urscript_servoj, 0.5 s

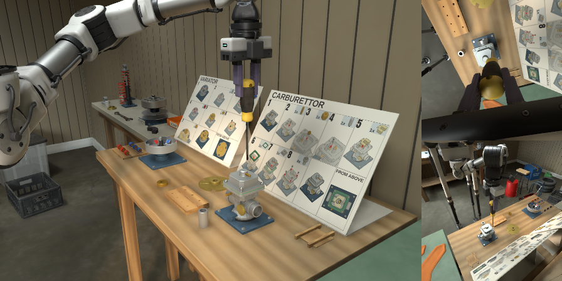R joints -51 116 81 86 65 99 -131, 767 33 319, 1 0 -100, 100 3 1, 31. Torso joints 646. Base. Camera 341 -644 462, 41 85 -32, 90 -44 -3
servoj([-0.8908, 2.0203, 1.4198, 1.4965, 1.1360, 1.7325, -2.2795])
rq_move(183)
set_torso([0.646])
set_base([0.000, 0.000, 0.0000])

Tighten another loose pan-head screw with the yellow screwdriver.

servoj([-0.9140, 2.0336, 1.4772, 1.5391, 1.1218, 1.6657, -2.6327])
rq_move(205)
